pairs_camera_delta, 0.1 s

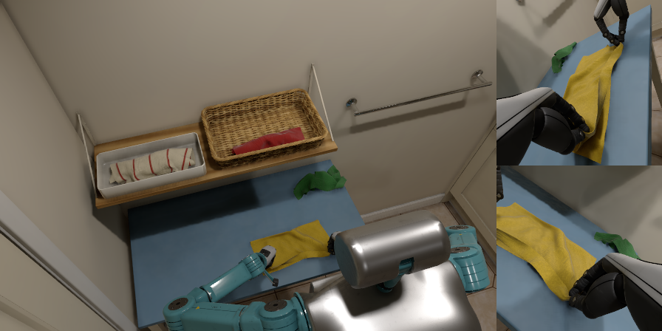R 328 334 1452, -16 66 73, -34 -73 59, 0, tips 15 44 123, 21 56 126, 5 46 121. L 77 376 1417, 5 62 78, -41 73 -55, 0, tips 11 -49 119, 20 -51 123, 2 -55 124. Base. Camera 1386, -3 -61 -79

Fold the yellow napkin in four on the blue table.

R: position x=+1 y=-10 z=-5 rotation rx=-0.1 ry=-0.1 rz=+0.6 thumb thumb_x=+5 thumb_y=+31 thumb_z=-18 index index_x=-2 index_y=-26 index_z=-14 middle middle_x=+0 middle_y=-2 middle_z=-1 | L: position x=-3 y=-9 z=-5 rotation rx=-0.6 ry=-0.6 rz=-2.6 thumb thumb_x=+9 thumb_y=-23 thumb_z=-13 index index_x=-1 index_y=+17 index_z=-10 middle middle_x=+3 middle_y=+10 middle_z=-5 | base forward=+0 left=+0 turn_left=+0.0
